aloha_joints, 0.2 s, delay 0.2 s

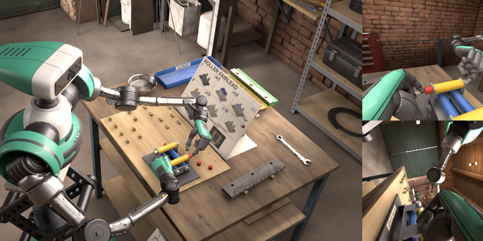R joints 50 23 -65 80 -53 60 52, 416 121 101, 16 78 -61, -74 51 45, 0, tips 21 44 80, 18 43 123, 6 44 75, -10 40 66, -23 39 59. L joints 46 31 -16 51 98 -94 -46, 521 234 99, -39 -56 -73, -62 75 -24, 16, tips 15 -26 124, 14 -71 126, 7 -43 74, -10 -41 66, -22 -39 60. Torso joints 300. Base. Camera 497 -1088 1417, -2 75 -66, 99 9 8
[0.794, 0.543, -0.284, 0.892, 1.702, -1.635, -0.801, 0.17, 0.015, -0.026, 0.124, 0.014, -0.071, 0.126, 0.007, -0.043, 0.074, -0.010, -0.041, 0.066, -0.022, -0.039, 0.060, 0.877, 0.393, -1.129, 1.392, -0.923, 1.049, 0.916, 0.00, 0.021, 0.044, 0.080, 0.018, 0.043, 0.123, 0.006, 0.044, 0.075, -0.010, 0.040, 0.066, -0.023, 0.039, 0.059, 0.300, 0.000, 0.000, 0.000]

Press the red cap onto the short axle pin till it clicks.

[0.873, 0.510, -0.313, 0.754, 1.689, -1.682, -0.870, 0.11, 0.015, -0.027, 0.124, 0.016, -0.061, 0.125, 0.007, -0.043, 0.074, -0.010, -0.041, 0.066, -0.021, -0.039, 0.060, 0.875, 0.390, -1.125, 1.381, -0.928, 1.028, 0.902, 0.00, 0.022, 0.044, 0.080, 0.020, 0.035, 0.119, 0.006, 0.044, 0.075, -0.010, 0.040, 0.066, -0.023, 0.039, 0.059, 0.300, 0.000, 0.000, 0.000]
